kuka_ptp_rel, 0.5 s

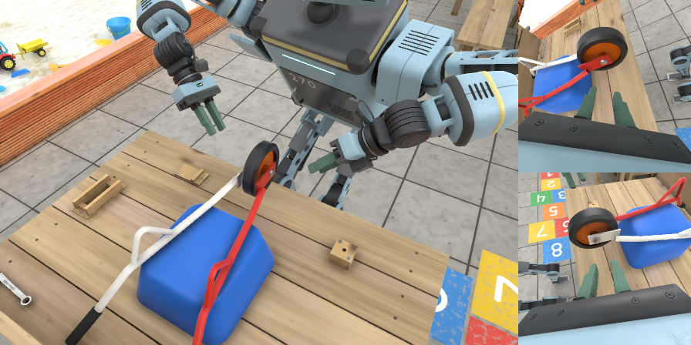R joints 169 38 -136 118 -24 25 113, 480 -62 202, 11 71 -70, 98 4 19, 24. L joints 16 116 18 134 -50 30 -77, 433 208 196, 30 -64 -70, -84 17 -51, 30. Torso joints 296. Base. Camera 972 479 758, -55 -45 -70, -63 77 0

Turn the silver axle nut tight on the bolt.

END
